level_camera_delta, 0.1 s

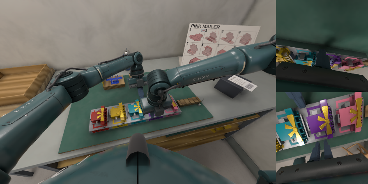R 75 407 252, 8 99 9, 97 -10 22, 13. L 21 429 369, 17 87 -46, 97 -6 23, 0. Base. Head 0 46. Camera 1308, 0 72 70, 100 0 0

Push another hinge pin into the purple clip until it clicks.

R507483503502500501500 L498494508500500500500 B500500500 E500500
